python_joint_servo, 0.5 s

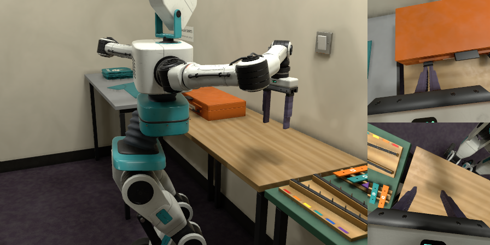R joints 104 57 -93 112 -79 96 28, 416 -257 163, 0 0 -100, -45 89 0, 80. L joints 83 138 -99 112 99 -48 -20, 204 636 62, 47 10 -88, 20 -98 0, 6. Torso joints 297. Base. Camera -155 -1478 576, 18 94 -30, 98 -19 -1
right.servo_j([1.822, 0.997, -1.615, 1.950, -1.381, 1.674, 0.495])
right.gripper.move(0.080)
left.servo_j([1.452, 2.415, -1.730, 1.953, 1.733, -0.835, -0.349])
left.gripper.move(0.006)
torso.move(0.297)
base.move(0.000, 0.000, 0.000)

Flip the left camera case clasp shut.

right.servo_j([1.821, 0.996, -1.615, 1.949, -1.381, 1.673, 0.495])
left.servo_j([1.443, 2.378, -1.706, 1.940, 1.730, -0.842, -0.317])
left.gripper.move(0.008)
